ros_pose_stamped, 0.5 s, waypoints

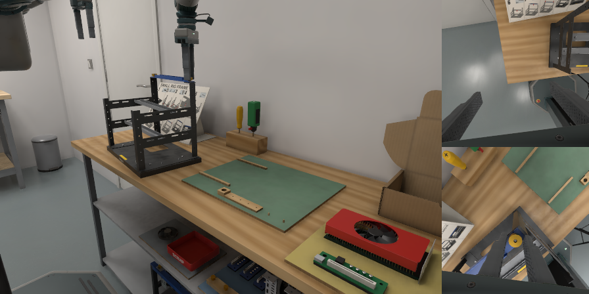R 610 -190 1140, 0 0 -100, -84 -54 0, 31. L 472 400 1306, 0 0 -100, 0 -100 0, 128. Base. Camera -76 -1057 1219, 67 68 -31, 71 -70 0
right_pose: {position: {x: 0.6097, y: -0.1896, z: 1.1396}, orientation: {x: 0.876, y: -0.482, z: 0.001, w: 0.001}}
right_gripper: {position: 0.0312}
left_pose: {position: {x: 0.4722, y: 0.3999, z: 1.3061}, orientation: {x: -1.000, y: 0.000, z: 0.001, w: 0.000}}
left_gripper: {position: 0.1280}
base: {forward: 0.0000, left: 0.0000, turn_left: 0.000}

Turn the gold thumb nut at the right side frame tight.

right_pose: {position: {x: 0.6100, y: -0.1902, z: 1.1391}, orientation: {x: 0.988, y: 0.156, z: 0.001, w: 0.000}}
left_pose: {position: {x: 0.4724, y: 0.3999, z: 1.3061}, orientation: {x: -1.000, y: 0.000, z: 0.001, w: 0.001}}
